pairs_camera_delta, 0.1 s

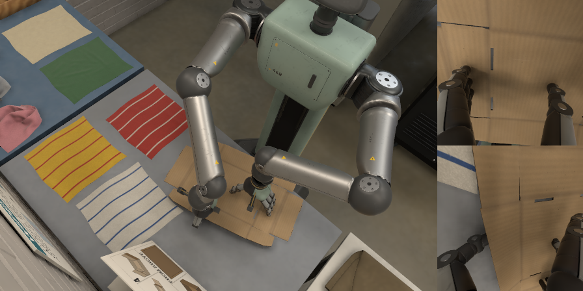R -46 223 1247, 2 31 95, 43 -86 27, 117, tips 0 -34 130, 23 101 130, 0 101 130, -23 101 130. L 120 193 1275, -8 52 85, -91 -39 15, 126, tips 0 77 144, 23 -74 147, 0 -75 146, -23 -75 146. Base. Camera 1202, 8 -50 -86

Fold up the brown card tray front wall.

R: position x=+1 y=-5 z=-6 rotation rx=-0.6 ry=+0.3 rz=+0.4 grip=-2 thumb thumb_x=+0 thumb_y=+3 thumb_z=-1 index index_x=+0 index_y=+2 index_z=-2 middle middle_x=+0 middle_y=-1 middle_z=+0 ring ring_x=+0 ring_y=+2 ring_z=-2 | L: position x=+1 y=+6 z=+10 rotation rx=+0.2 ry=-0.2 rz=+0.2 grip=-7 thumb thumb_x=+0 thumb_y=-5 thumb_z=+2 index index_x=+0 index_y=+2 index_z=+1 middle middle_x=+0 middle_y=+5 middle_z=+2 ring ring_x=+0 ring_y=+7 ring_z=+3 | base forward=+0 left=+0 turn_left=+0.0
